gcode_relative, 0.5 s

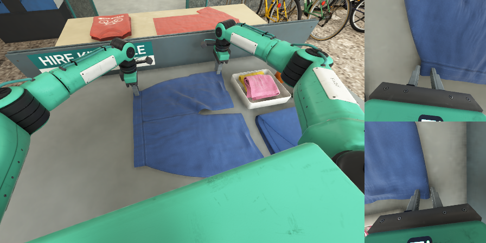R 745 -437 23, 0 -1 -100, 99 -17 0, 28. L 719 13 23, -1 0 -100, -99 13 1, 28. Base. Camera 126 -25 545, 55 -18 -82, -32 -95 0

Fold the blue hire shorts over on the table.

T1 G91 G1 X0.1 Y0.1 Z-7.3
T2 G91 G1 X0.8 Y0.6 Z-7.2
